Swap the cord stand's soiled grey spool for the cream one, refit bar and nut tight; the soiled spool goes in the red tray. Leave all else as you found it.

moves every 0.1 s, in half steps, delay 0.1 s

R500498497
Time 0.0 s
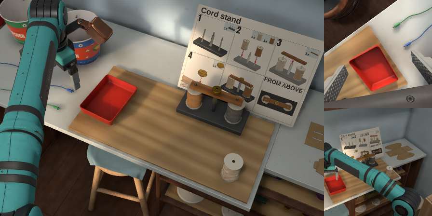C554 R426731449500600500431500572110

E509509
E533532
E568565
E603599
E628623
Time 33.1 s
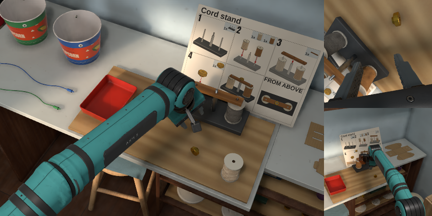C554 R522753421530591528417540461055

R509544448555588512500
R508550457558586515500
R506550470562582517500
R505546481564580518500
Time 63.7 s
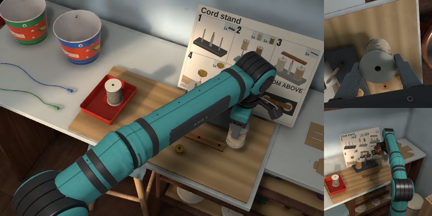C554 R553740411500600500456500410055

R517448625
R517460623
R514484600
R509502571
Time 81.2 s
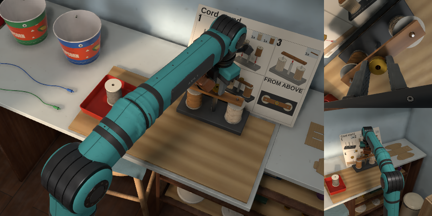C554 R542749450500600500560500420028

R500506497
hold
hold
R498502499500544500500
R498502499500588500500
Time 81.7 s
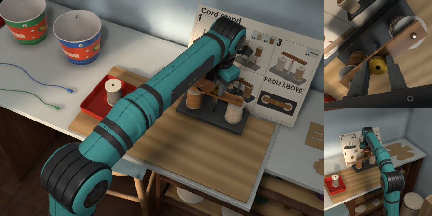C554 R542749450500600500560500420028

R498502499500622500500
R498502499500628500500
R499502498500630500500
R500502498500630500500
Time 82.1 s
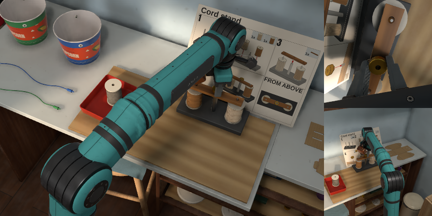C554 R542749450500600500486500401028

R500502498500630500500
R499502498500630500500
R499502498500630500500
R499502499500630500500
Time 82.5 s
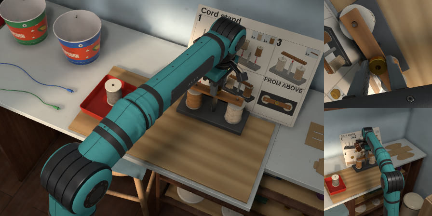C554 R542749450500600500426500433028

R498502499500630500500
R498502499500630500500
R500502500500630500500
R500502500500630500500
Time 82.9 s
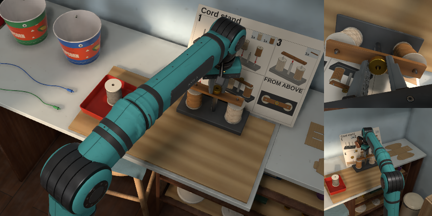C554 R542750450500600500400500504028

R500502500500630500500
R500502500500630500500
R500502500500630500500
R500502500500630500500
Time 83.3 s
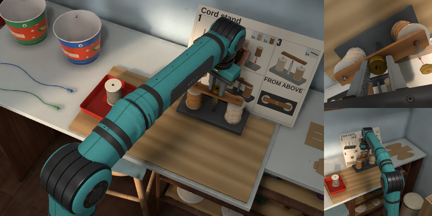C554 R542750450500600500440500580028

R500502500500630500500
R500502500500630500500
R500502500500630500500
R500502498500630500500
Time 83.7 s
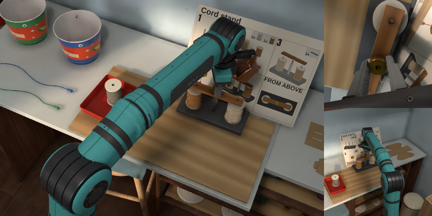C554 R542750450500600500504500600028

R500502498500630500500
R499502498500630500500
R499502498500630500500
R499502499500630500500
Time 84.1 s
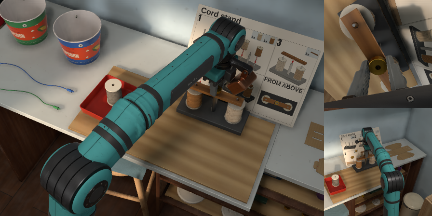C554 R542750450500600500573500568028

R501502498500630500500
R501502498500630500500
R501502498500630500500
R500502498500624500500
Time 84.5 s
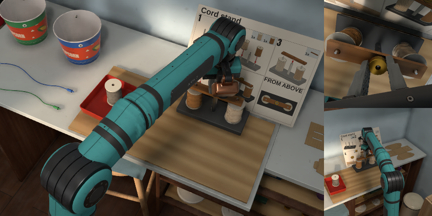C554 R542750450500600500600500496028

R500502498500588500500
hold
hold
hold
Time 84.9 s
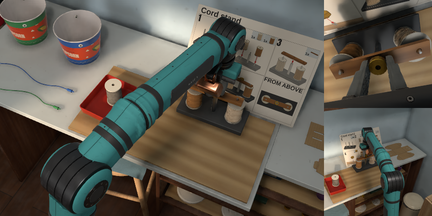C554 R542750450500600500587500451028

hold
R499502498500502500511
hold
hold
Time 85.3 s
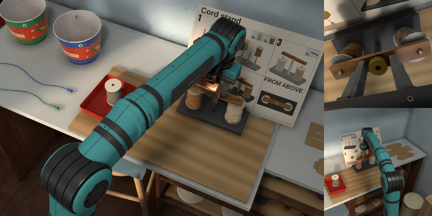C554 R542750450500600500587500450039

hold
R499496498500474500500
R499498498500430500500
R499498498500390500500
R499498498502368499500
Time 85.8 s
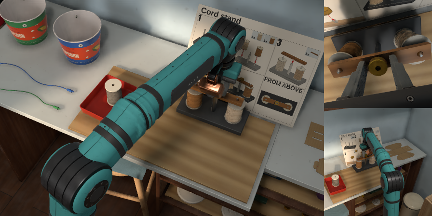C554 R542750450500600500596500471039

R500496498502364500500
R498496498500364500500
R498496498500364500500
R498496499500364500500
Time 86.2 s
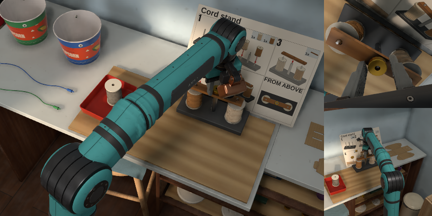C554 R542750450500600500586500551039

R498496499501364498500
R499498499501364499500
R499498498502362499500
R499498498500362500500
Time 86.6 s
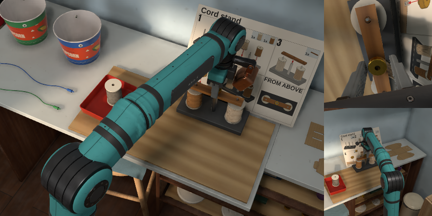C554 R542750450500600500531500595039

R500496498500364500500
R498496498500364500500
R499496497500364500500
R499496497500364500500
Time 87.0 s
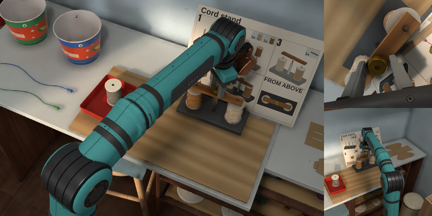C554 R542750450500600500450500587039

R500498497500364500500
R499498498501364502500
R499498498501364502500
R500496498500364500500
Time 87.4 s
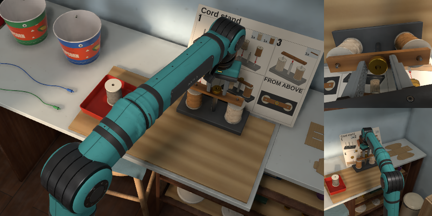C554 R542750450500600500401500512039

R500496498500364500500
R498496498500364500500
R499498497500388500500
R499498497500432500500
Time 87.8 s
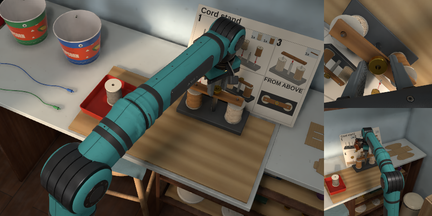C554 R542750450500600500418500443039

hold
hold
R499498498500500500461
hold
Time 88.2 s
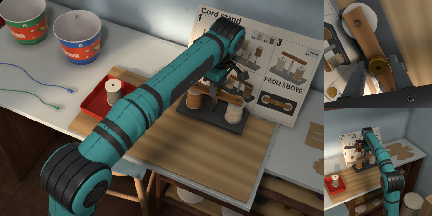C554 R542750450500600500439500421039

hold
hold
R499496498501526502500
R499496498501570502500
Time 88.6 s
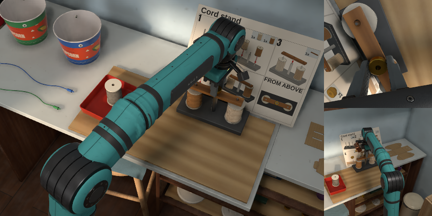C554 R542750450500600500438500421029

R499496498500610500500
R499498499500630500500
R498498499500636500500
R500498500500638500500
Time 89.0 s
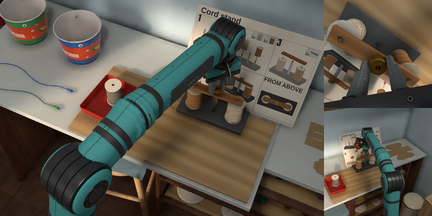C554 R542750450500600500404500473029

R500498500500636500500
R500498500500636500500
R500498500500636500500
R500498500500638500500
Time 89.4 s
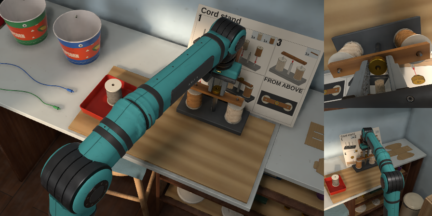C554 R542750450500600500415500553029

R500498500500636500500
R500498500501636498500
R500498500501636498500
R500498500501638498500
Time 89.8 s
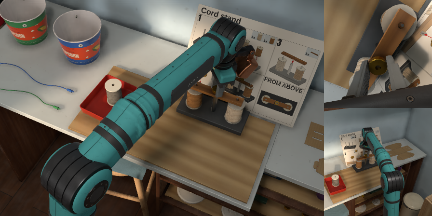C554 R542750450500600500482500598029

R500498498500638500500
R500498498500636500500
R499498498500636500500
R499498498500636500500
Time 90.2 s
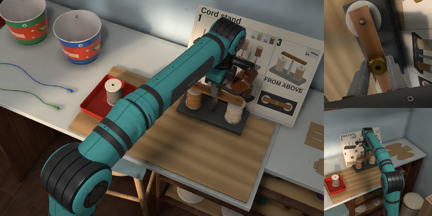C554 R542750450500600500569500573029

R499498499500638500500
R501498498500636500500
R501498498500636500500
R500498498500636500500
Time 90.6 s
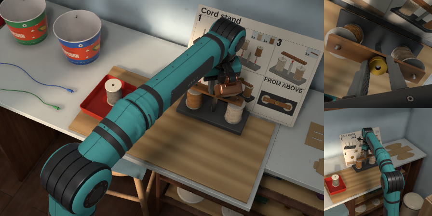C554 R542750450500600500600500498029

R500498498500612500500
R500498498500568500500
hold
hold
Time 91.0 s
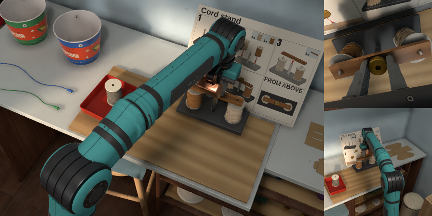C554 R542750450500600500587500451029

hold
R499498498500500500510
hold
hold
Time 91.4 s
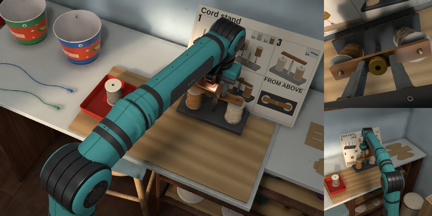C554 R542750450500600500587500450039

hold
R499496498500492500500
R499496498500454500500
R499496498500410500500
R499498498500376500500
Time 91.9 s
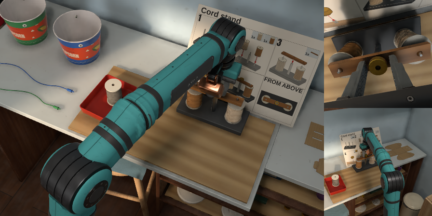C554 R542750450500600500593500463039

R499498498500366500500
R498498498500364500500
R498498498500362500500
R499498497500362500500
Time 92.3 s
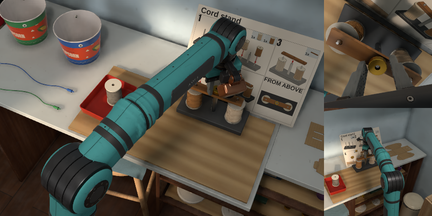C554 R542750450499600500586500550039

R499498497501362498500
R499498499501364499500
R499496498502364499500
R499496498500364500500
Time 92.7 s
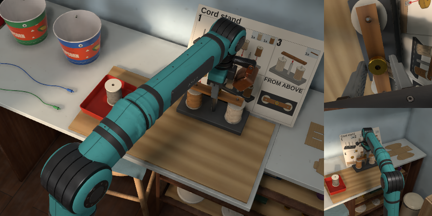C554 R542750450500600500521500598039

R500498498500364500500
R498498498500364500500
R498498498500364500500
R499496497500364500500
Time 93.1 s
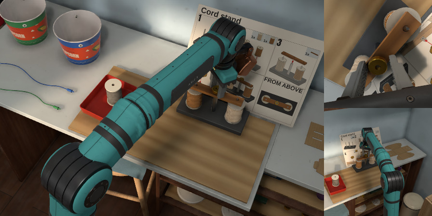C554 R542750450500600499442500581039

R500498497500362500500
R499498499501362501500
R499498498501364502500
R499496498501364502500
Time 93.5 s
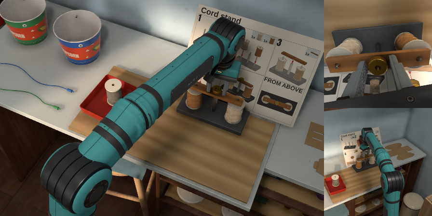C554 R542750450500600500401500511039

R500496498500364500500
R500498498500362500500
R498498499500370500500
R498498499500410500500
